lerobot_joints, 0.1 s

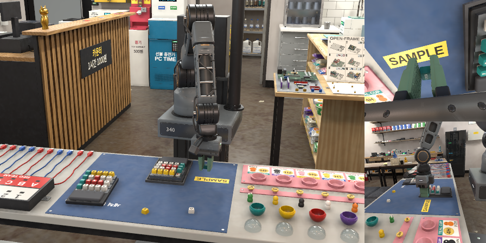R joints -23 34 121 0 25 24, 409 150 55, 0 0 -100, 0 -100 0, 17. Torso joints 462. Base. Camera 1700 434 651, -91 -26 -31, -28 96 0
{"j1.pos": -23.3, "j2.pos": 34.2, "j3.pos": 120.9, "j4.pos": -0.1, "j5.pos": 24.7, "j6.pos": 23.6, "grip.pos": 18, "t1.pos": 462.0, "forward.pos": 0.0, "left.pos": 0.0, "turn_left.pos": 0.0}

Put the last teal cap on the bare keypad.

{"j1.pos": -20.4, "j2.pos": 32.9, "j3.pos": 120.9, "j4.pos": 0.1, "j5.pos": 26.0, "j6.pos": 0.3, "grip.pos": 14, "t1.pos": 462.0, "forward.pos": 0.2, "left.pos": 0.0, "turn_left.pos": 0.0}
